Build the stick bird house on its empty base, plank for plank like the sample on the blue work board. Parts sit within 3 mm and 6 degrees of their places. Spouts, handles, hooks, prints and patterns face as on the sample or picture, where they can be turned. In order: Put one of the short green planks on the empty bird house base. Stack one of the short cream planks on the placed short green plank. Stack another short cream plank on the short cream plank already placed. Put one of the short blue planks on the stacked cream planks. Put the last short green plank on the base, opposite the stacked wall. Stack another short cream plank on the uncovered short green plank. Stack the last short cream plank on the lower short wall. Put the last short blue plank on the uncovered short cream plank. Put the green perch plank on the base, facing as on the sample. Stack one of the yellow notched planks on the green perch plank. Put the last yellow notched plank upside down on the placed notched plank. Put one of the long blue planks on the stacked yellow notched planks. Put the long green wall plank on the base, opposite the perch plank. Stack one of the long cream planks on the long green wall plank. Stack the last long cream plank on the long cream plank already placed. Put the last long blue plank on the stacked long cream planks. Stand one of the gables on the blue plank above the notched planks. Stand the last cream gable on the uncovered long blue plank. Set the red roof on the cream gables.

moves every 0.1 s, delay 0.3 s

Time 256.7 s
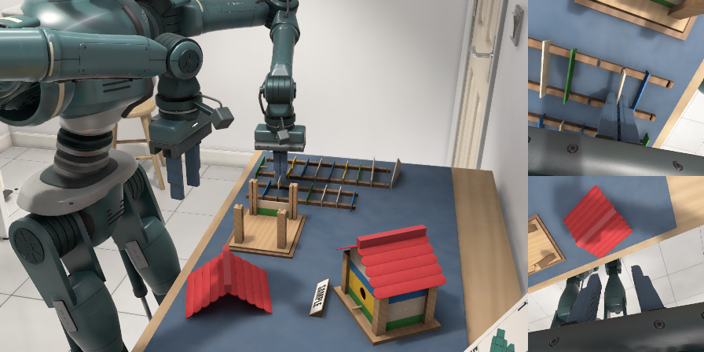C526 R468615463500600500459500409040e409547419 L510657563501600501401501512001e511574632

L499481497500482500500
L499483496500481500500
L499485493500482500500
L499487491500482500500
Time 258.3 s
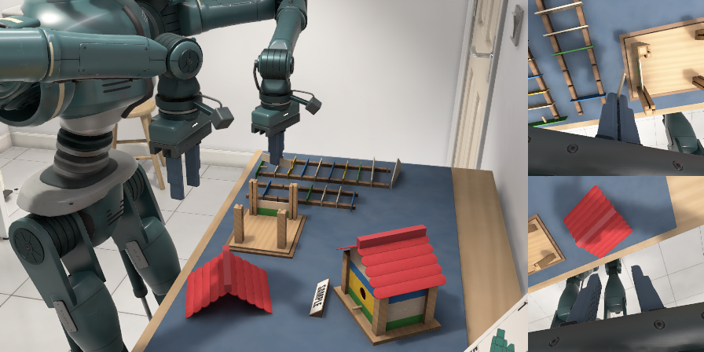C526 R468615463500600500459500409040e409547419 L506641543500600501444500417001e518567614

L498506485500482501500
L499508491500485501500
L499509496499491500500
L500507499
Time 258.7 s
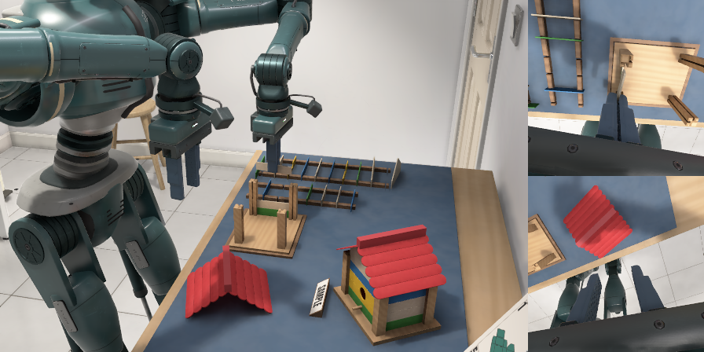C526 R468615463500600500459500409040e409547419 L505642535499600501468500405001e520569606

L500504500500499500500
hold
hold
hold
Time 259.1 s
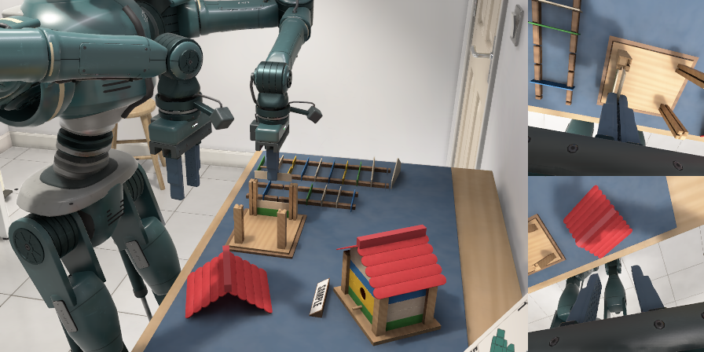C526 R468615463500600500459500409040e409547419 L505645534499600500476500403001e520570605

L500502500
L501505500500501499500
L501507500
L500508500
L500512500e501504497
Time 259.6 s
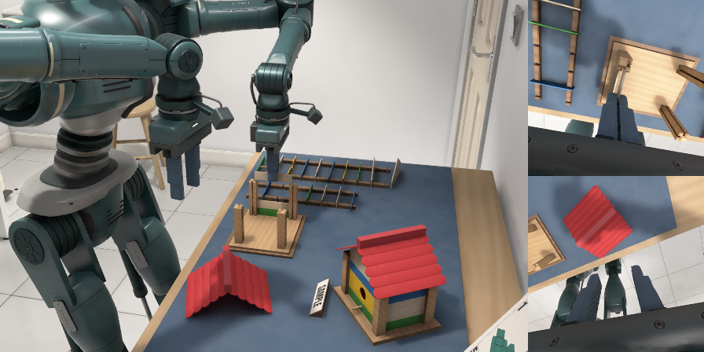C526 R468615463500600500459500409040e409547419 L505646534499600500475500403001e520571604

L500517500e501506496
L500519500e500509495
L500519500e500510496
L501514500500500500500
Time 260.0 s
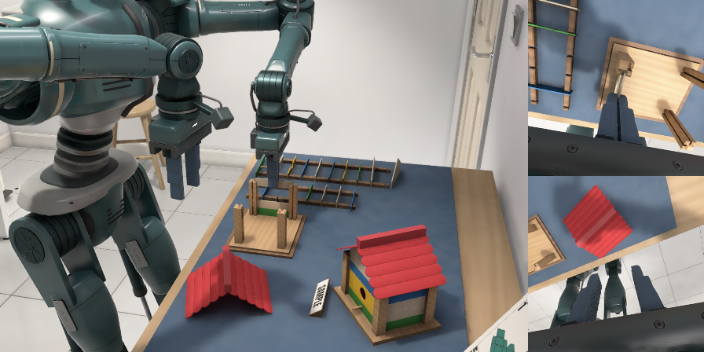C526 R468615463500600500459500409040e409546419 L505651534500600500475500403001e520573603

L500510501
hold
L500501500
hold
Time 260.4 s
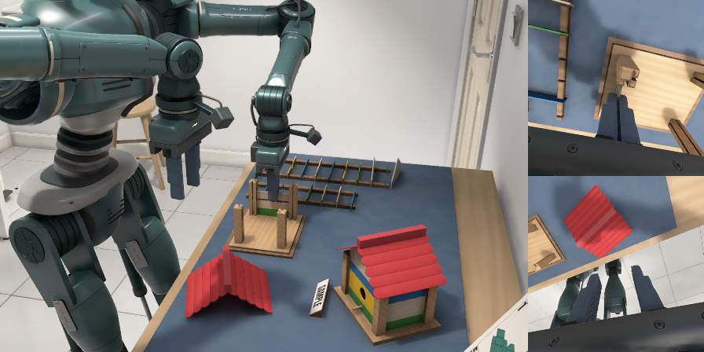C526 R468615463500600500459500409040e409546419 L505657534499600500475500403001e520576602

hold
L500500500500500500515
hold
hold
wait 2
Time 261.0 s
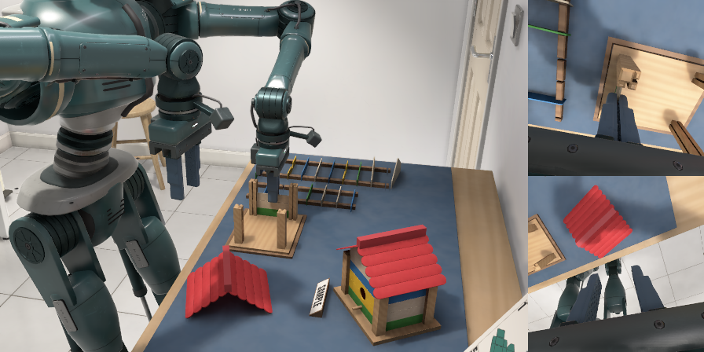C526 R468615463500600500459500409040e409546419 L505657534500600500475500403006e520576602

hold
L500496500
L500490500
L500479500
L500468501
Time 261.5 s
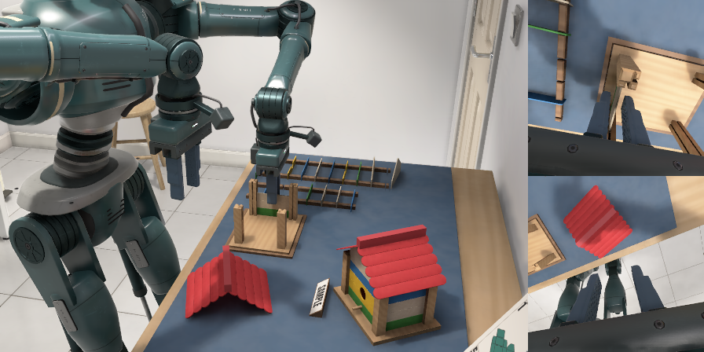C526 R468615463500600500459500409040e409546419 L505657534499600500475500403016e520576602

L500467504500502500511
L499476508500506500500
L499486511500510500500
L498494513501515500500
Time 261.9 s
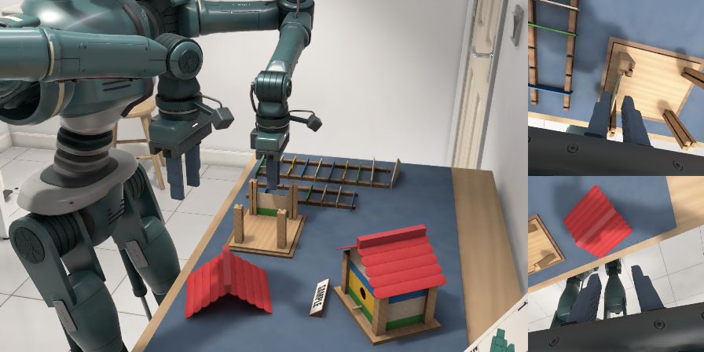C526 R468615463500600500459500409040e409546419 L505645535500600500474500403019e520570605

L498498514501517500500
L498501515500518500500
L499503516500518500500
L498504517500518500500
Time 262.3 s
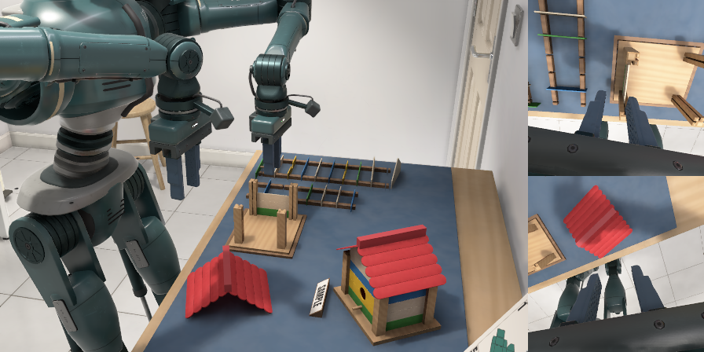C526 R468615463500600500459500409040e409546419 L504642540500600501456500410027e519568611

L498504517500518500500e495498516
L498504517500518500500
L498503517501518500500
L498504517501518500500
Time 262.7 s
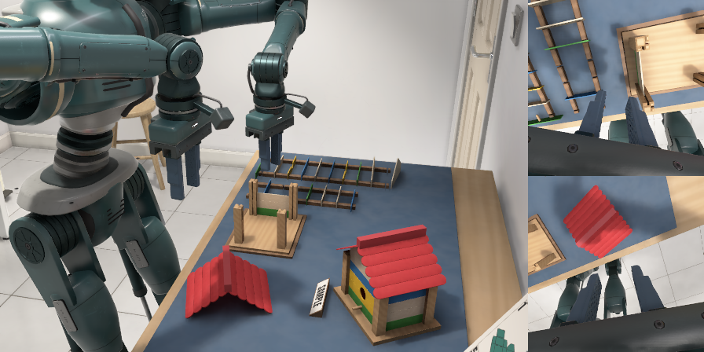C526 R468615463500600500459500409040e409546419 L504643547500600500433500426027e517568618

L498504516500518500500
L498504516500518500500
L499505515500518500500
L499506514500518500500
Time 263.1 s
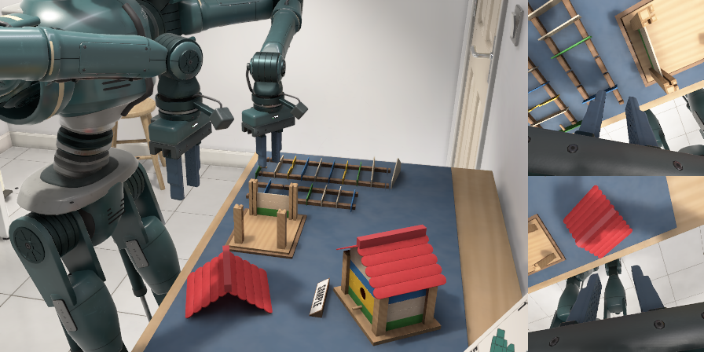C526 R468615463500600500459500409040e409546419 L503645554500600500416500446027e514569625

L499507512500518500500
L499509510501519500500
L499510509501519500500
L499511507500518500500
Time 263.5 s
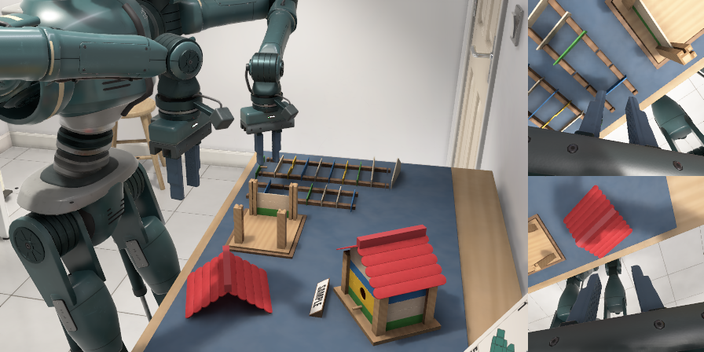C526 R468615463500600500459500409040e409546419 L502647560500600500404500470027e512570631

L499512506500518500500
L499514504500518500500e500501499
L500516503500518500500
L501516501500518500500
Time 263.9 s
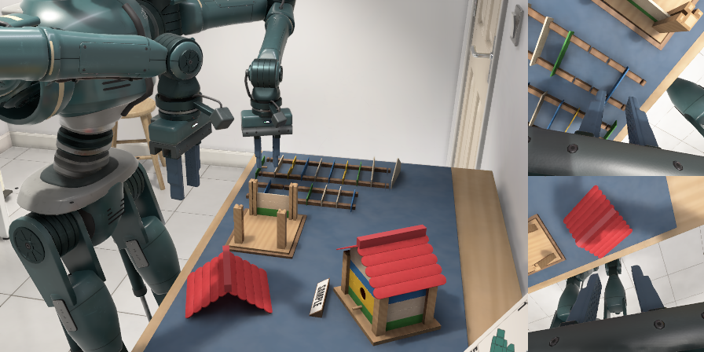C526 R468615463500600500459500409040e409546419 L502652563500600500400500498027e510572633

L500516501500515500500
L500515500500510500500
L500511500500505500500
hold
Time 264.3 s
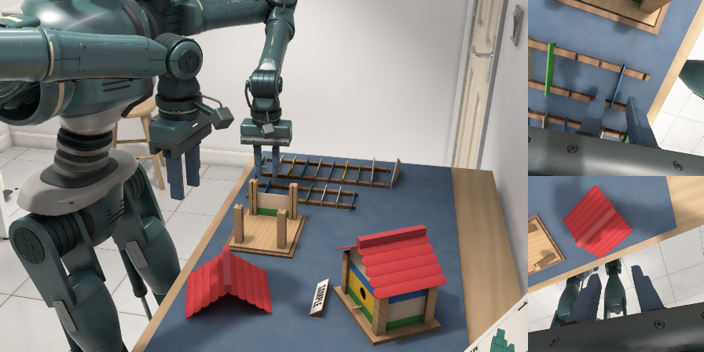C526 R468615463500600500459500409040e409546419 L502659564500600500403500523027e511573632

L500501500
hold
hold
L500504501500498500493
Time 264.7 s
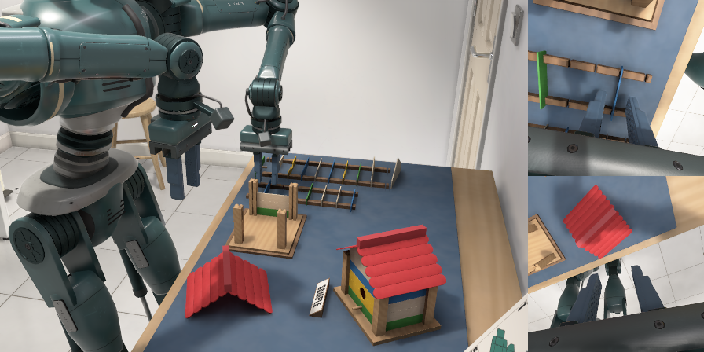C526 R468615463500600500459500409040e409546419 L502661564500600500404500527027e511575631

L500509502500496500500
L500513502
L499513501
L500511500
L500508500
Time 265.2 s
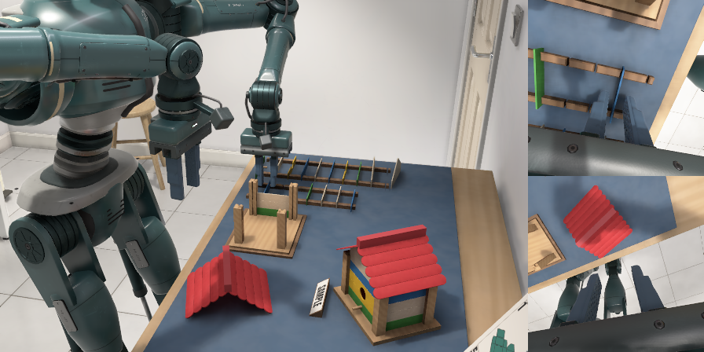C526 R468615463500600500459500409040e409546419 L502665565500600500403500524020e512577631

L500504500
hold
L500500500
L500500500500500500480
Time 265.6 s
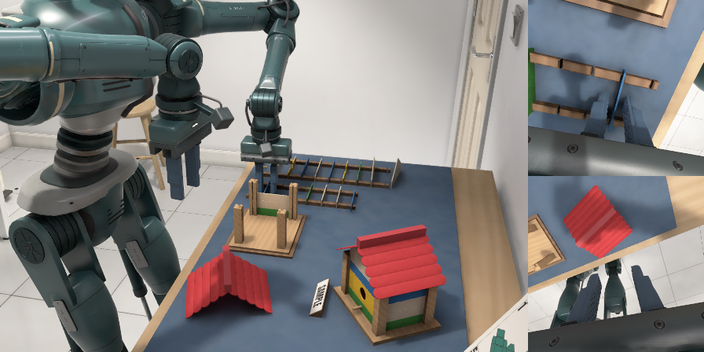C526 R468615463500600500459500409040e409546419 L502668565500600500403500524020e512578630

hold
hold
hold
hold
hold
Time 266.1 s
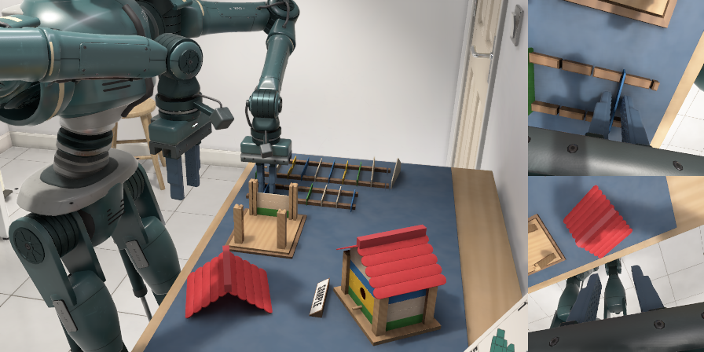C526 R468615463500600500459500409040e409546419 L502668565500600500403500524005e512578630

L500499500
L500494500
L500487500
L500481500500498500500
L500478500500494500500
